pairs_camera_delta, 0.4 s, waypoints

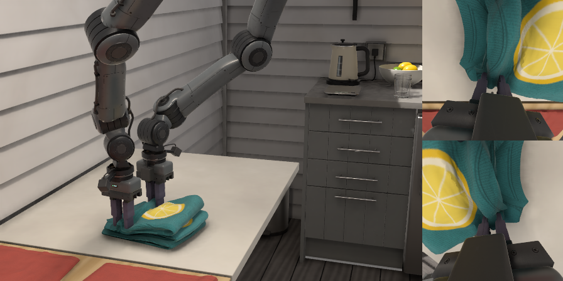R -157 176 1632, 1 97 26, -87 -12 48, 17. L -230 213 1506, 1 96 27, 87 12 -47, 25. Base. Camera 647, -1 -96 -26

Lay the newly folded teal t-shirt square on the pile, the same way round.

R: position x=-1 y=+1 z=+2 rotation rx=+0.2 ry=-0.2 rz=-0.2 grip=+11 | L: position x=-1 y=+1 z=+0 rotation rx=+0.0 ry=-0.1 rz=+0.0 grip=+3 | base forward=+0 left=+0 turn_left=+0.0
